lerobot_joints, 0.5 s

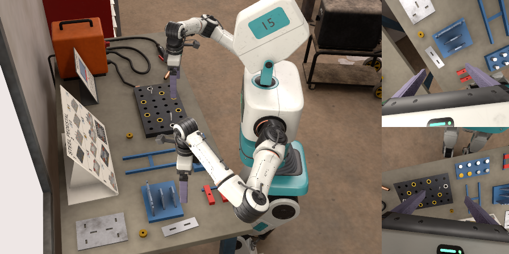R joints 110 30 -77 94 -70 111 -110, 423 -123 249, 0 0 -100, 0 100 0, 128. L joints 105 78 -78 120 107 -112 46, 336 355 178, -1 0 -100, 0 -100 0, 128. Torso joints 311. Base. Camera 258 1327 1308, 5 -75 -66, -100 -8 2
{"right_j1.pos": 110.0, "right_j2.pos": 29.7, "right_j3.pos": -77.2, "right_j4.pos": 94.0, "right_j5.pos": -69.8, "right_j6.pos": 110.6, "right_j7.pos": -110.0, "right_grip.pos": 100, "left_j1.pos": 105.5, "left_j2.pos": 77.9, "left_j3.pos": -78.2, "left_j4.pos": 120.0, "left_j5.pos": 107.3, "left_j6.pos": -111.6, "left_j7.pos": 45.9, "left_grip.pos": 100, "t1.pos": 311.1, "forward.pos": 0.0, "left.pos": 0.0, "turn_left.pos": 0.0}

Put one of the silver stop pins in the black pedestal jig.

{"right_j1.pos": 114.9, "right_j2.pos": 30.7, "right_j3.pos": -89.3, "right_j4.pos": 108.3, "right_j5.pos": -65.5, "right_j6.pos": 96.0, "right_j7.pos": -72.1, "right_grip.pos": 58, "left_j1.pos": 105.5, "left_j2.pos": 77.9, "left_j3.pos": -78.1, "left_j4.pos": 119.9, "left_j5.pos": 107.4, "left_j6.pos": -111.6, "left_j7.pos": 45.9, "left_grip.pos": 100, "t1.pos": 310.6, "forward.pos": 0.0, "left.pos": 0.0, "turn_left.pos": 0.0}
